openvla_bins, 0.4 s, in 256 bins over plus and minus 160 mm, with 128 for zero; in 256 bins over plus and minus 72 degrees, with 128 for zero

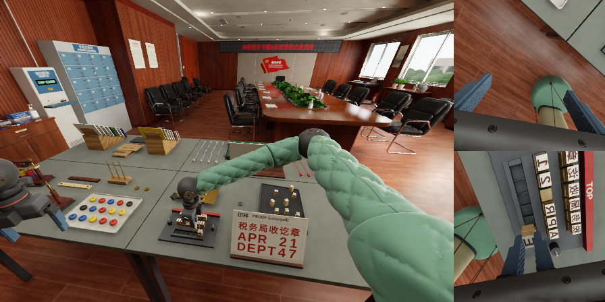R -149 326 713, 0 88 48, 14 -48 87, 15. L -562 241 472, 0 87 48, 96 -14 25, 110. Camera 735, 1 -88 -48

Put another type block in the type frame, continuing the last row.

128 129 128 128 128 128 0 128 128 127 128 128 128 255
